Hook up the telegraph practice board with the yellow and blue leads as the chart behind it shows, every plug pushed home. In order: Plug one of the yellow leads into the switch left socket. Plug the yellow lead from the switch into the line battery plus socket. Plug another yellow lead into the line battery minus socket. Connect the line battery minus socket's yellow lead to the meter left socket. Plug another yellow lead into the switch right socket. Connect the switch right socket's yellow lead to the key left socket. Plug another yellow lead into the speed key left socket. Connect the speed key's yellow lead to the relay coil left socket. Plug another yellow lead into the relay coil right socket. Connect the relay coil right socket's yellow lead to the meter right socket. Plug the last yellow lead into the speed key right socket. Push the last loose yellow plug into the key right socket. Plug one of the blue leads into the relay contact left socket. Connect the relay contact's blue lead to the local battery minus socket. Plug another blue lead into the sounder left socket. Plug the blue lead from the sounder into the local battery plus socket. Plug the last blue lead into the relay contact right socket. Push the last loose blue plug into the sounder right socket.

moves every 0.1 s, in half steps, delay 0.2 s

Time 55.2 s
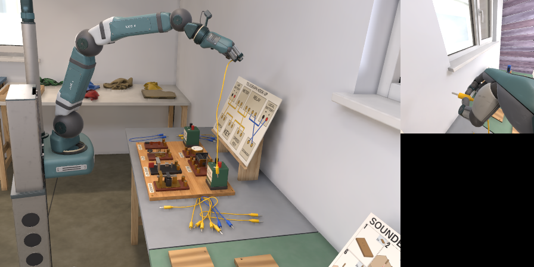C519 R537542562565565539553498415001t518535606i519556608m506546562e403538584

hold
hold
R496500509
R490500519499496498500
R483498532496494497500
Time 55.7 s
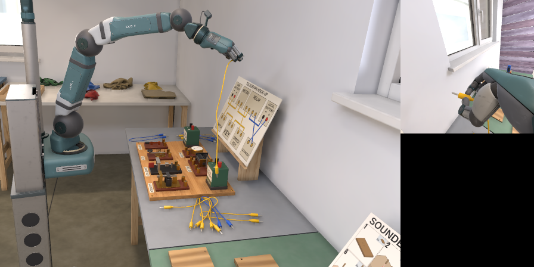C519 R537542562565565539553498415001t518535606i519556608m506546562e403538584

R479498541496492497500
R475500550494490497500
R471502559494486497500
R466500571493484495500
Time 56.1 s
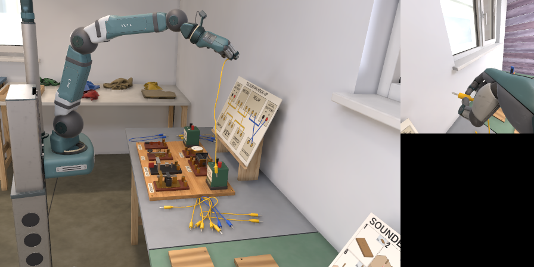C519 R533542570565565541557495418001t518535606i519556608m506546562e398537586

R463498582492482493500
R458500594492480493500t503512493i503488492m500500501
R452500604492476493500
R445500612492474490500
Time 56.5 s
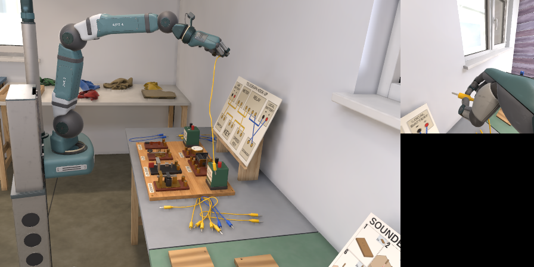C519 R525542586562564545566487426001t518535606i518556608m506546562e387535589

R440500619492472490500t501515492i503486490
R437498623493470492500t502517490i504484488
R435498624494468494500t502519489i504482487
R434500625495468496500t503521487i505480485
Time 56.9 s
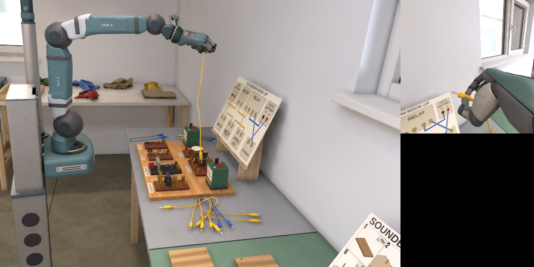C519 R512542610557563553578478442001t519535606i519556608m506546563e374534590

R434500625497468495500t503523485i506478483
R433498623497468495500
R430500622498468496500
R428500623499466498500
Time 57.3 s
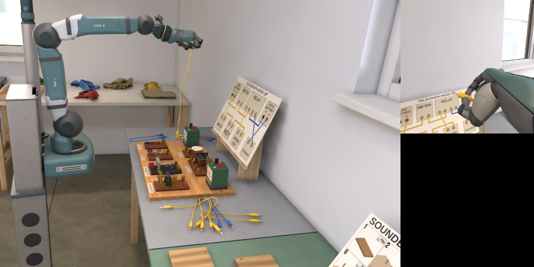C519 R498542636547562562588472462001t519535606i519556608m506546563e365535587

R428498623500466500500
R426498623500466500500
R425500621500466500500
R424502619500466500500
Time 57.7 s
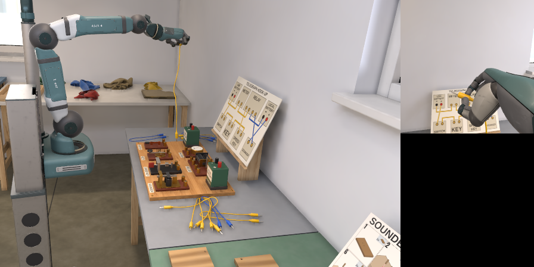C519 R482542661532563571594470485001t519535606i519556608m506546563e363536582

R422504620499466498500
R420504621498466496500
R419506619498466496500
R418506617498468496500
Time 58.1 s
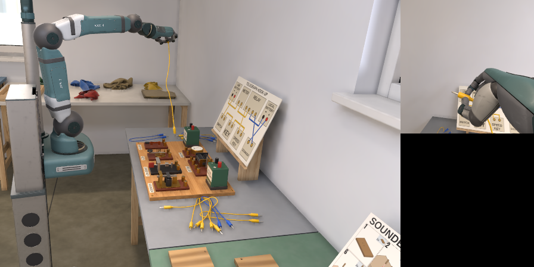C519 R465543686515563576594468508001t519535606i519556608m506546563e368535581

R418506617497468495500
R417508618497468495500
R418512617494470494500
R425516621495472491500
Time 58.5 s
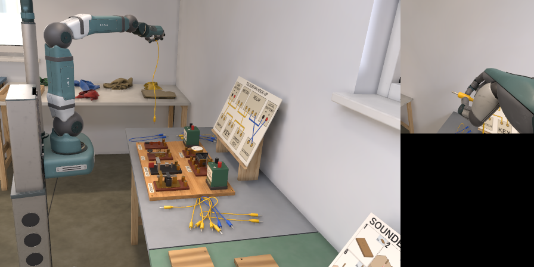C519 R448544710500565576588465531001t519535606i519556608m506546563e375534586

R431518624496474489500
R442522627496476489500
R456522620496480489500
R475516575498488492500
